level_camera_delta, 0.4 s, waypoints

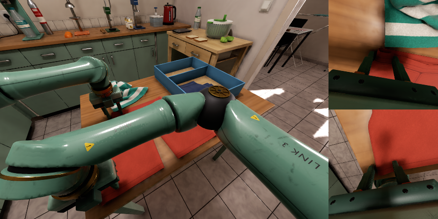R -163 373 51, 0 100 -2, 87 1 50, 45. L -230 377 341, 0 100 -1, 88 0 47, 45. Base. Head 3 46. Camera 397, 0 72 70, 100 0 0

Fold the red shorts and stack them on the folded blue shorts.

R500505500500500500500 L500504500500500500500 B500500500
